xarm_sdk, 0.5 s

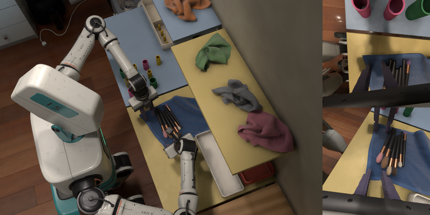R 402 -8 19, -12 49 -87, 97 24 0, 32. L 356 170 17, 4 -13 -99, 97 24 0, 32. Base. Camera 267 -600 1515, 9 46 -88, 93 -35 -9
right.set_servo_cartesian([401.6, -7.7, 19.3, 179.8, -30.1, 104.0])
right.set_gripper_position(216)
left.set_servo_cartesian([355.7, 170.4, 16.5, 179.8, 7.8, 103.6])
left.set_gripper_position(212)
base.move(0.0, 0.0, 0.0)

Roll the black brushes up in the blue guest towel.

right.set_servo_cartesian([404.7, -6.7, 17.3, 179.9, -30.2, 103.9])
right.set_gripper_position(126)
left.set_servo_cartesian([360.1, 171.8, 14.5, 179.9, 7.8, 103.7])
left.set_gripper_position(127)
base.move(0.2, 0.0, 0.0)
